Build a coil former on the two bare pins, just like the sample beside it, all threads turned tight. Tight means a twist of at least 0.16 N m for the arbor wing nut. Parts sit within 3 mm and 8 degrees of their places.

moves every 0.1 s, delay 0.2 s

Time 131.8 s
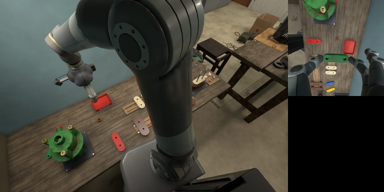C555 R436634354498600501446499584077t500449676i530596676m500549678r470594677e503524295 E477555

R561500522500515499500
R561500523500515499500
R560500522500516499500
R560500522500516499500
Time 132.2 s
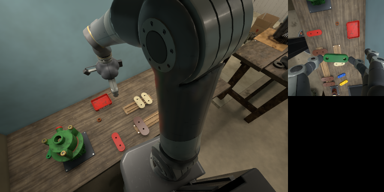C555 R463634363499600501468499595077t500449676i530596676m500549678r470594677e513521290 E477555

R560500522500515499500
R561501522500515499500
R561504523500516499500
R560506523500516499500
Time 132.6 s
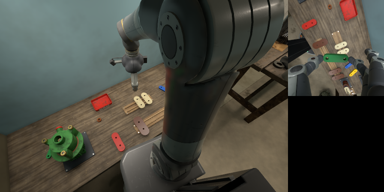C555 R490634373499600500492500600077t500449676i530596676m500549678r470594677e518521288 E477555

R559508522500515499500
R559509521501515499500
R560511522501515499500
R560512522500515499500
